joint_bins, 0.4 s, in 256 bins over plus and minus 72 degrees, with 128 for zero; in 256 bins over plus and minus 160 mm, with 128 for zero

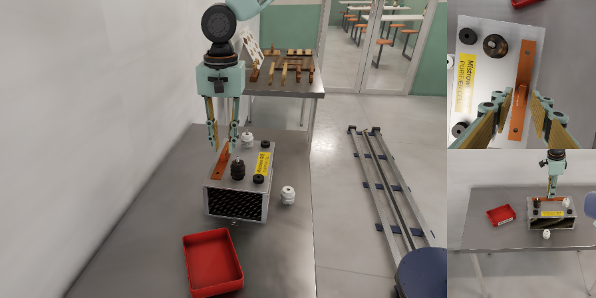R joints -11 51 75 0 54 -80, 956 171 170, 0 0 -100, 100 1 0, 35. Torso joints 144. Camera 771 916 599, 21 -84 -51, -97 -22 -3

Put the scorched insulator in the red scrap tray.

123 121 131 128 132 103 90 128
